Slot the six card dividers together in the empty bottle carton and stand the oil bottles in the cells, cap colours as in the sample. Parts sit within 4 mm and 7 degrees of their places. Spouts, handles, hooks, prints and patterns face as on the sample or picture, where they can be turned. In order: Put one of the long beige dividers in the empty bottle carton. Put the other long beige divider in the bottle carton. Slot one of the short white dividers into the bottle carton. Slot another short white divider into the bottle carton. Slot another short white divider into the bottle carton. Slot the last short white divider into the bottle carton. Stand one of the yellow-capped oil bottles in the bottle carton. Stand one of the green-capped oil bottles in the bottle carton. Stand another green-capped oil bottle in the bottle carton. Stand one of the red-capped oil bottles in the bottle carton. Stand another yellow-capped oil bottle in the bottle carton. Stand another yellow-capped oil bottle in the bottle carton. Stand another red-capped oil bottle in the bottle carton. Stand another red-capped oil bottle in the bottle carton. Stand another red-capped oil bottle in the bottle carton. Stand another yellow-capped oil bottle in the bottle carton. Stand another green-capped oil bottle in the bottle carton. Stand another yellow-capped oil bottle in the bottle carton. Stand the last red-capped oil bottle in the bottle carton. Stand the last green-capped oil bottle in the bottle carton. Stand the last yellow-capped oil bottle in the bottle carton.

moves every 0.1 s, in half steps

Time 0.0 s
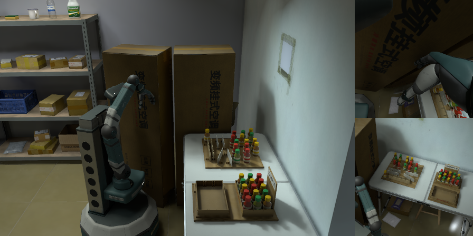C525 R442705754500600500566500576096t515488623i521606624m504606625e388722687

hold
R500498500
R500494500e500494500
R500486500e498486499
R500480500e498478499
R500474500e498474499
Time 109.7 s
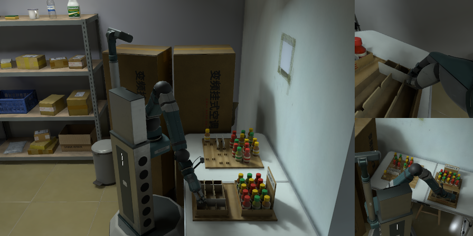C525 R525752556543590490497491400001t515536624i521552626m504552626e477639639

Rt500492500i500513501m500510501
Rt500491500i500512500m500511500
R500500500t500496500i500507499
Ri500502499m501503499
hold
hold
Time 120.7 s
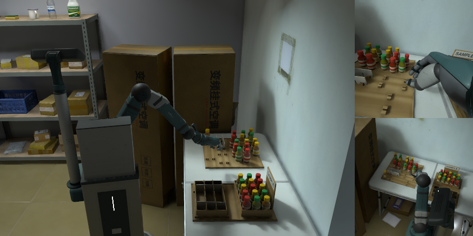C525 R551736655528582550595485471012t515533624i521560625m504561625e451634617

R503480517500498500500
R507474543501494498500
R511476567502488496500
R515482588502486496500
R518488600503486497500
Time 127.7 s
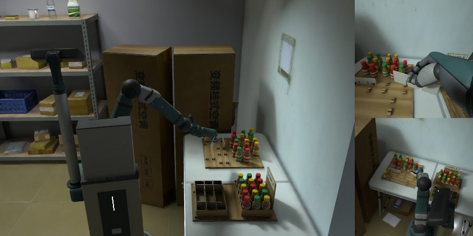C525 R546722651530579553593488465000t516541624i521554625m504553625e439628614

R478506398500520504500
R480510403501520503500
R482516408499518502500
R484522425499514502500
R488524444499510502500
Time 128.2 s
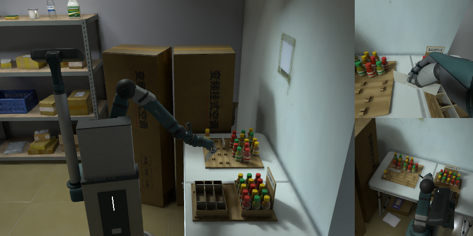C525 R541726628537579548586490451000t516541624i521554625m504553625e434626608

R493524466499506502500
R499520484
hold
R499502497500500500500
R501500498
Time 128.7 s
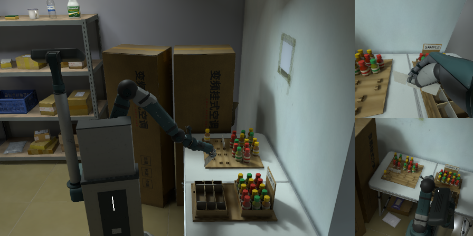C525 R541729625538580547585490449000t516541624i521554625m504553625e436627607

hold
hold
B503500495
B508500487
R499500502 B514500478
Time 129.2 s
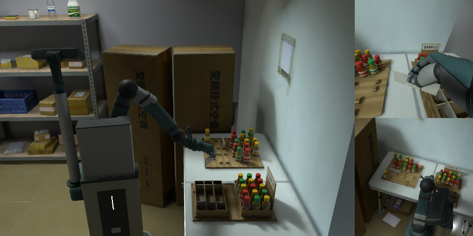C525 R541729623539580546584490447000t516541624i521554625m504553625e436627608

R500500500 B519499469
B524499461
B529499454
R500500500500500500500 B533498447
B537498439
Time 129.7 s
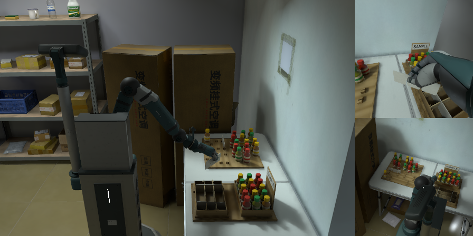C525 R544729615546580538573490432000t516541624i521554625m504553625e438627618

B541498435
R500500500 B544497430
B546497424
B547497423
B548496422
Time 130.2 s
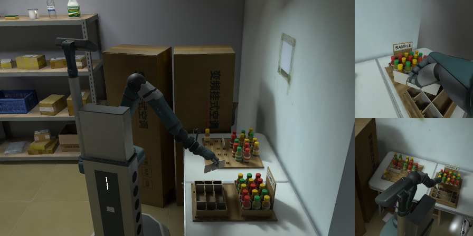C525 R545729603555580526554490416000t516541624i521554625m504553625e444627633

B550496419
B549496421
B548496423
B546496425
B544497429
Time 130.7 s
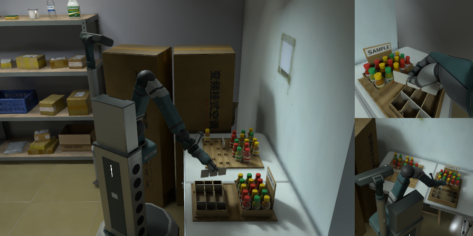C525 R542729587560580506523490403000t516541624i521554625m504553625e455627648

B542497434
B539497438
B535498444
B530498452
B525498459
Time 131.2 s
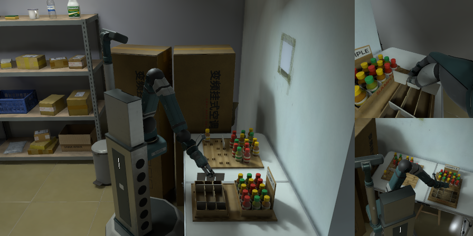C525 R537729577560580493501490401000t516541624i521554625m504553625e466627656

R500500500 B520498467
B515499476
B510499485
R499500502 B505499492
hold
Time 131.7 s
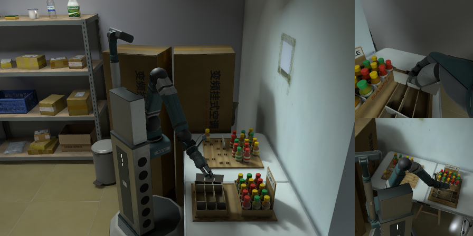C525 R536729576559580489495490401000t516541624i521554625m504553625e471627659

R500500500
hold
hold
hold
hold
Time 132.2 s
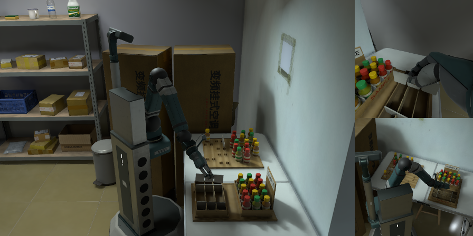C525 R536729575559580489495490401000t516541624i521554625m504553625e471627659

hold
R503496508499498502500
R505496513499496502500
R507510514497494503500
R506528511496492505500
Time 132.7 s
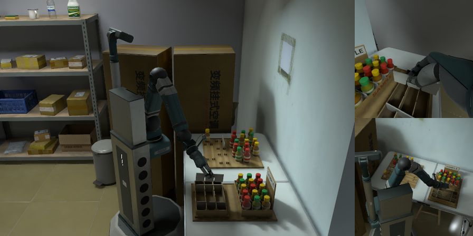C525 R536730578558581490499488401000t516541624i521554625m504553625e471626660

R503542508497494503500
R502546505
R501540503
R500530500500500500500
R500520500
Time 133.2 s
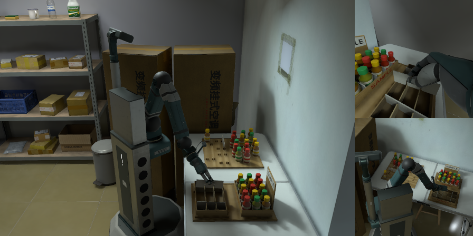C525 R537741579558581490501487401000t516541624i521554625m504553625e476630653

R500516500
hold
hold
R498500499
hold
R500502500
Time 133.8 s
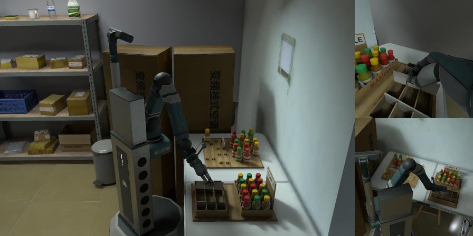C525 R537742578558581490500487401000t516541624i521554625m504553625e477631651

R500506500
R499510502498500499500
R499510502
R500510500
R500510500
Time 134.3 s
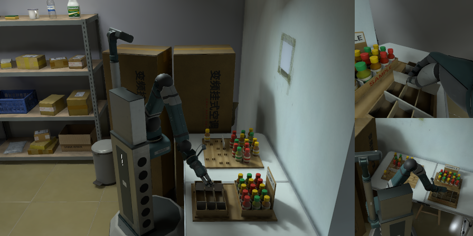C525 R537745579558581489500486401000t516541624i521554625m504553625e478632649

R500508500
R500506500
R500506500
R500506500
R502504501
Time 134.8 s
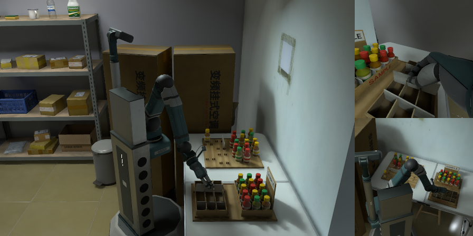C525 R537747579558581489500486401000t516541624i521554625m504553625e479633648

R503502499
R503502499
R502506501
R500510500
R500512500
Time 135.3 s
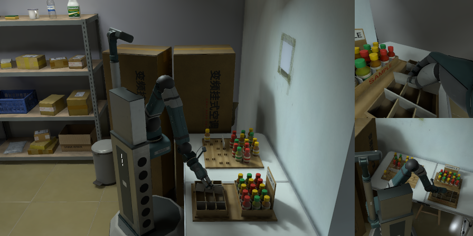C525 R537748579558581489501486401000t516541624i521554625m505553625e480634647

R500510500
Rt500511496i500491496m500497499
R497504501
hold
hold
R499502502501500498500
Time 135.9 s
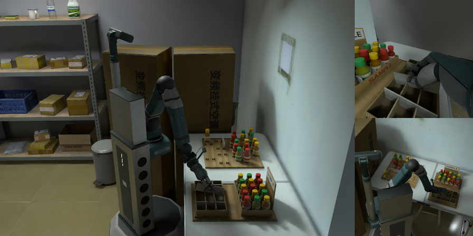C525 R537749579558581489501486401000t517541624i522554625m504553625e480634646

R499502502501502498500
R499500502500502496500
hold
R502500501500502496500
R502500501
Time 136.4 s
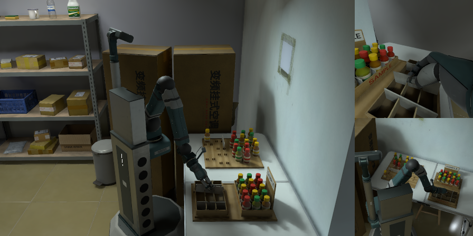C525 R537748579560579488499486401000t516541624i521554625m504553625e481634646

R502500501499502497500
R500498500500502496500
R502498501500502496500
hold
R502498501499502497500
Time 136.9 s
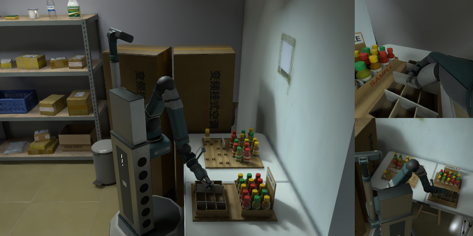C525 R537748579562577487497486401000t516541624i521554625m504554625e481635646

R502498501500502496500
R502498501500502496500
hold
R500502500499500497500
R500506500
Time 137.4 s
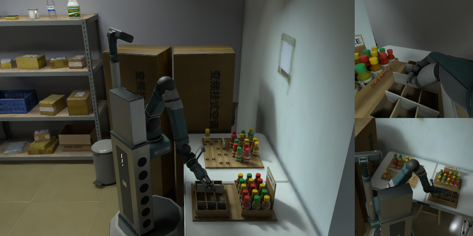C525 R538748579565575486495486401000t516541624i521554625m504554625e481635645

R500508500
R500506500500500500500
R500504500
hold
hold
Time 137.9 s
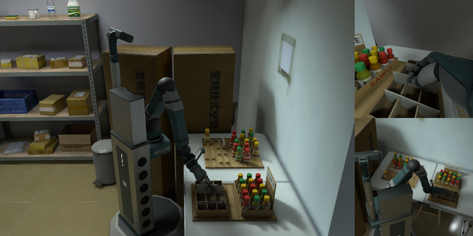C525 R537749579565575486495486401000t516541624i521554625m504554625e482636644

R500502500
R498504499503502499500
R498504499503502497500
R498504499503502497500
R498504499503502497500
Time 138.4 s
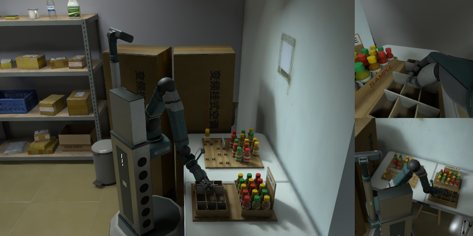C525 R537750579565574486493488401000t516541624i521554625m504554625e482636644

R498506499503502499500
R498510499503502499500
R500514500
R500520500
R502526501t502511496i499493497
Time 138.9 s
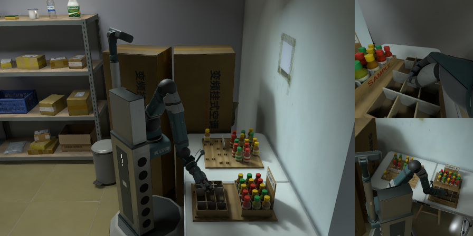C525 R537753579566574486492489401000t516541624i521554625m504554625e483637642

R502528501
R502530501t500512495i499492497m500496498
R503528499
hold
R504524500
R503524499
R503522499
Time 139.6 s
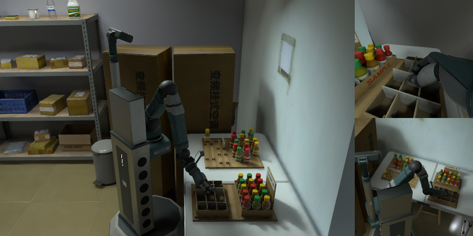C525 R537754579567573486492488401000t519544622i522556625m504555625e484639640

R503516499
R503512499
R503506499
R503504499
R503504499
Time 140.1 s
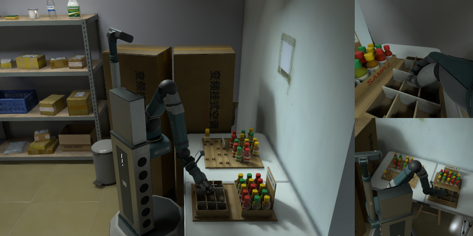C525 R537753579566574486492489401000t518543623i521556625m504555625e483638641

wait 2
Rt500505499i499495499m500497499
Rt501500500i500500501m500499500
Rt500498500i500502500m500502500
Rt500496500i500504500m500504500
Rt499491500i500508499m500509499
Rt497489501
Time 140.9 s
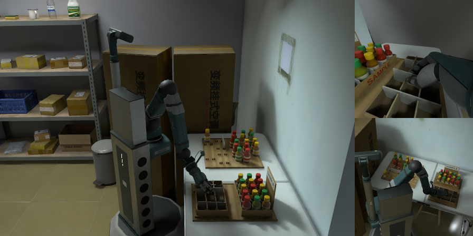C525 R537754579566574487492490401005t518539623i521560626m504559625e484638641

Ri500503500m500505500
Rm500501500
R503494499
R504486500
R508478501501500498500
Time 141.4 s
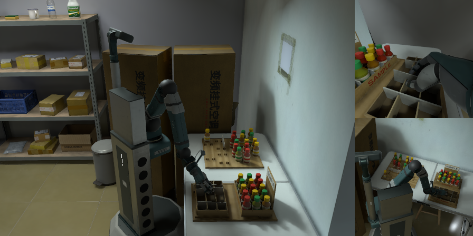C525 R537753579566574487492490401018t516531624i521563626m504564625e483638642

R515474500502500496500
R523476497500498496500
R529486498500498496500
R531498499500498496500
R527512499502498496500
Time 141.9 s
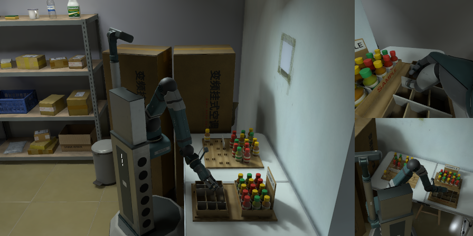C525 R544748578569571488493490401018t516530624i521563626m504564625e484636644

R520518500502498496500
R513516500
R506512501
hold
hold
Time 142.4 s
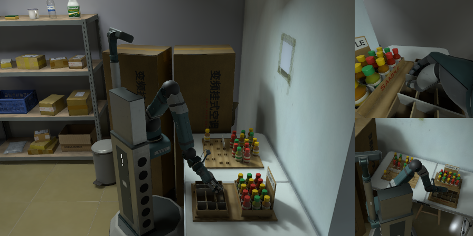C525 R547751578570570489494491401018t516530624i521563626m504564625e487639642

hold
Rt500504501i500494500m500496501
hold
Rt500504500i500494499m500495500
Rt500506500i500493500m500494500
Rt499506500i500494500m500494500
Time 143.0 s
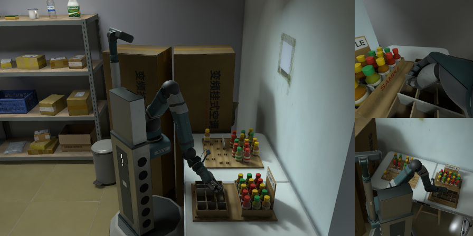C525 R547751578570570489494491401005t516536625i521555626m504557626e487639642

Ri500495500m500494500
Rt500505499i500496499m500494499
Ri500496499m500499499
Rt501509496i499493497m500498498
Rt501514495i499490496m500497498
Rt502515495i499489496m500496498
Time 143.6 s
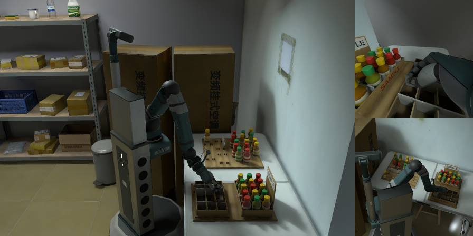C525 R547751578570570489494491401000t515539624i521552626m504553625e487639642

hold
Rm501496498
hold
hold
R500504500
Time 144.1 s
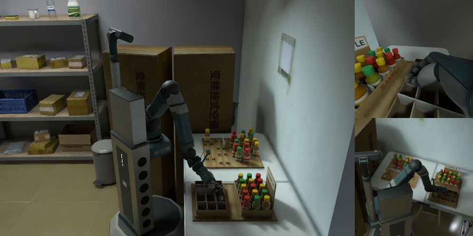C525 R547751578570570489494491401000t516540624i522552626m504553625e487639642

R503508499
R503510499
R502508501
hold
R500502500
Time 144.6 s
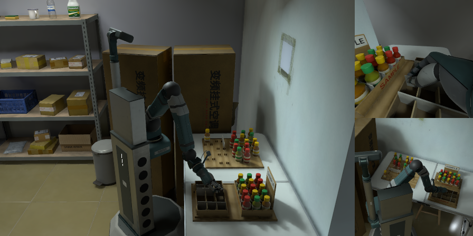C525 R547753578570570490494491401000t516540624i522552626m505553625e488641641

hold
hold
Rt501511496i498492496m500498499
Rt500504499i499497499m500499500
Rt500499500i500501500m500501500
Rt500497500i501503500m500503500
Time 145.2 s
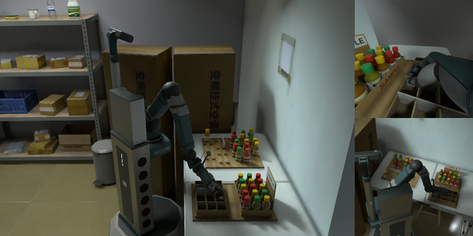C525 R547753578570570490494491401001t516538625i522554626m504554625e488641641

Rt500495500i501506501m500505500
Rt500490499i500515500m500510500
Rt500493499i499509499m500508500
Rt500496500i499505499
Ri499499499
hold
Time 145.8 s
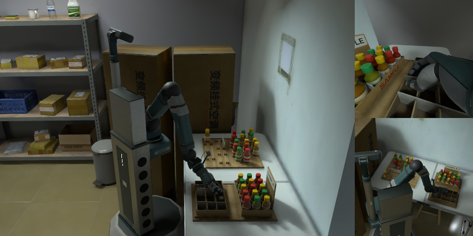C525 R547753578570570490494491401019t516530624i521564625m504564625e488641641

R500498500
R500488500
R499474502
R495458502500498504500
R489450504502498510500
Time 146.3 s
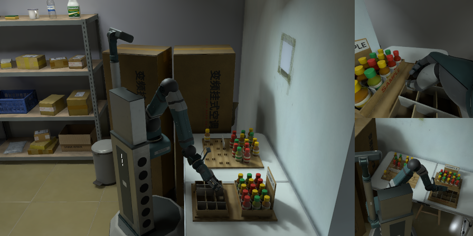C525 R546747579569572490495491401018t516530625i521563625m504564625e485637644

R475460511504498515500
R462476516504498515500
R459492517503500512500
R465506515503500508500
R479514508
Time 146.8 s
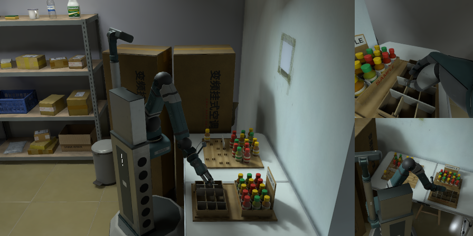C525 R537744583561579493496494400018t516530625i521563625m504564625e477630652

R492516503
R497510501500500500500
hold
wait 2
R497502501
R497506503
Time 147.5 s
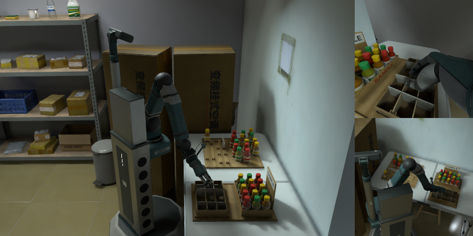C525 R536745583561579493496494400018t516530625i521563625m504564625e478631651

R497512501
R498518499
R498520499
R500518500
R500514500
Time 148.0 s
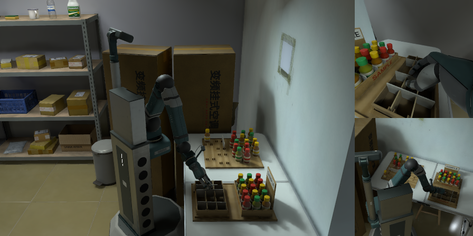C525 R536750583561579492496494400018t516530625i521563625m505563625e480633648

R500512500m499500501
hold
hold
R499506502502500501500
R499504502t500501500i500499500
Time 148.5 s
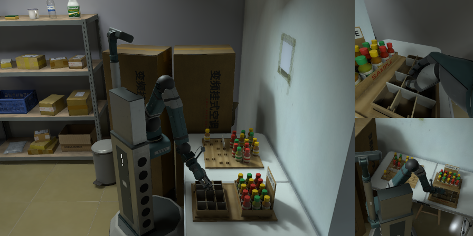C525 R536751583561579492496493400017t516530625i521563625m504561624e480634647

R499496502t500505499i500498500m500501501
R500482500t500510498i500495499m500499500
R500462500t501515495i500491497m500496498
R500448500t501512496m500495498
R500448500t499494502i500503501m500501501
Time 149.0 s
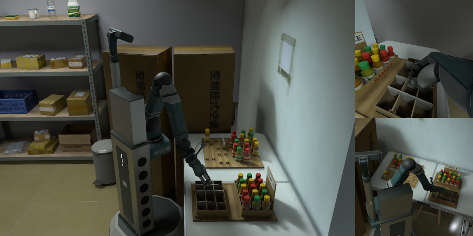C525 R536745583561579493496494400002t516541622i521556623m504560624e476630653

R500454500t499494502i500504501m500502501
R502466501t500499501i500500501m500501501
R502480501t500495501i500502501m500500501
R500492500
hold
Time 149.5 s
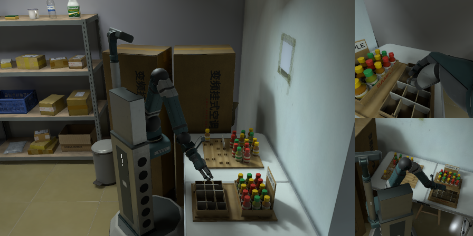C525 R536736583560579493496494400009t515535624i521560625m504560626e472627659

hold
hold
B498500503
B494500509
B489500516
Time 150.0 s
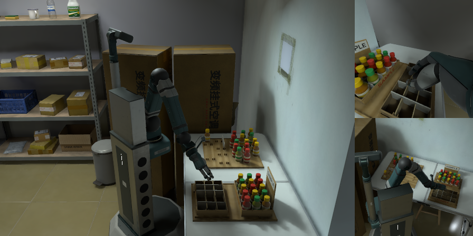C525 R537736584561579494498494400012t515533624i521561625m504561626e472627659

B483500523
R500500500 B476500530
R500498500 B471499536
B467499543
R502500501 B463499548
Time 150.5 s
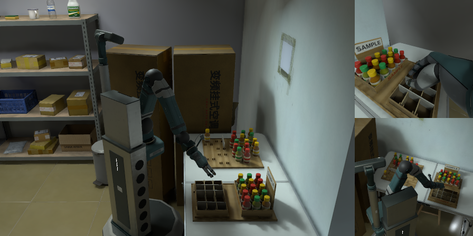C525 R539735591561579503513494401012t515533624i521561625m504561626e464627654

B459499555
B456499563
B454498569
R501500503 B452498573
B450498576
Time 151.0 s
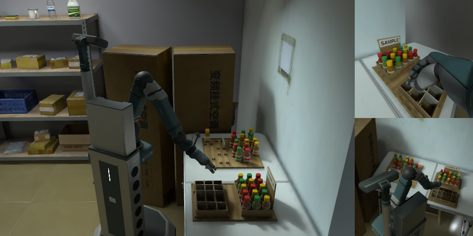C525 R540735601558579519538494408013t515533624i521561625m504561626e451627642

B449498577
B450497580
B451497579
B452497576
B454497572
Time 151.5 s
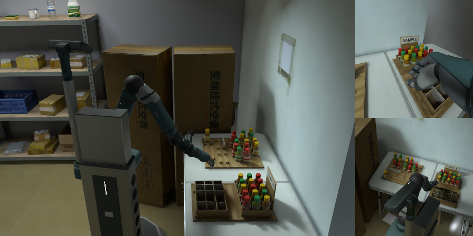C525 R539735611551579534562494422013t515533624i521561625m504561626e440627626

B456498569
B460498562
B464498558
R502500501 B469498551
B474499541
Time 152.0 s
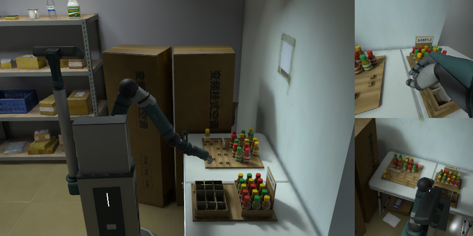C525 R534735622540579546580494440013t515533624i521561625m504561626e436627612

R500500500 B479499532
R500500500 B484499525
R500500500 B490499518
R501500498 B496500508
R500500500
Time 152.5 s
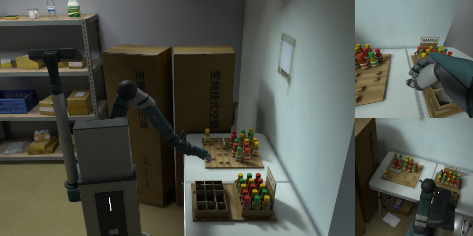C525 R533736623536579549584494447013t515533624i521561625m504561626e436627606

hold
hold
hold
hold
hold
